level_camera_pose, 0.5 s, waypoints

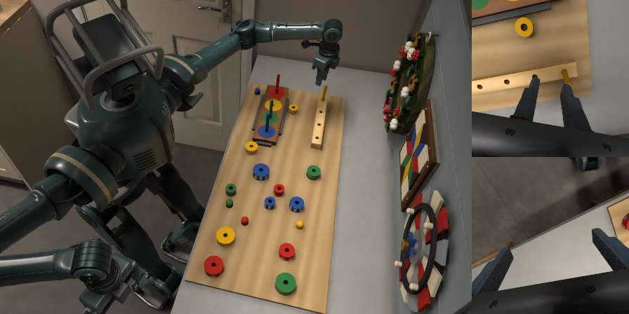R -257 881 300, 0 100 0, 47 0 88, 110. L 324 955 1149, -1 100 1, 61 0 79, 30. Base. Camera 1121, 0 78 63, 100 0 0
R436720325500600500547500588110 L581739537499600501561500579030 B500500500

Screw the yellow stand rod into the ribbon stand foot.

L589741542500600501536499593030
